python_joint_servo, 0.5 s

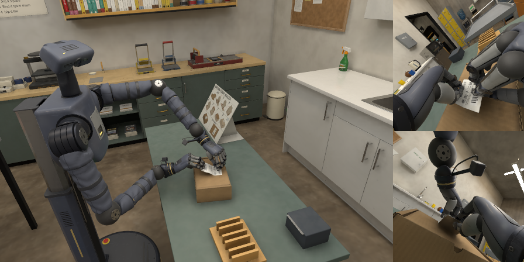R joints 9 8 -51 91 -92 -57 97, 557 -32 922, 90 -10 -42, 42 -4 91, 0, tips 15 38 124, 21 50 125, 4 51 124, -13 50 121, -27 49 109. L joints 90 13 -132 71 66 8 37, 633 -43 897, 18 -29 -94, -49 80 -34, 0, tips 14 -44 123, 21 -52 126, 5 -50 125, -13 -51 122, -28 -53 109. Torso joints 748. Base. Camera 395 -1054 1664, 12 87 -47, 98 -17 -6
right.servo_j([0.161, 0.148, -0.884, 1.591, -1.599, -0.994, 1.697])
right.gripper.move(0.000)
right.move_thumb(0.015, 0.038, 0.124)
right.move_index(0.021, 0.050, 0.125)
right.move_middle(0.004, 0.051, 0.124)
right.move_ring(-0.013, 0.050, 0.121)
right.move_little(-0.027, 0.049, 0.109)
left.servo_j([1.572, 0.229, -2.302, 1.239, 1.146, 0.139, 0.645])
left.gripper.move(0.000)
left.move_thumb(0.014, -0.044, 0.123)
left.move_index(0.021, -0.052, 0.126)
left.move_middle(0.005, -0.050, 0.125)
left.move_ring(-0.013, -0.051, 0.122)
left.move_little(-0.028, -0.053, 0.109)
torso.move(0.748)
base.move(0.000, 0.000, 0.000)

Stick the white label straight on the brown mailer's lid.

right.servo_j([0.161, 0.146, -0.895, 1.556, -1.620, -1.005, 1.736])
right.move_thumb(0.015, 0.039, 0.124)
right.move_index(0.021, 0.050, 0.126)
right.move_ring(-0.013, 0.049, 0.121)
left.servo_j([1.412, 0.368, -2.034, 1.360, 1.080, -0.043, 0.454])
left.move_thumb(0.019, -0.070, 0.109)
left.move_index(0.020, -0.034, 0.117)
left.move_middle(0.005, -0.042, 0.121)
left.move_ring(-0.013, -0.049, 0.122)
left.move_little(-0.028, -0.051, 0.109)
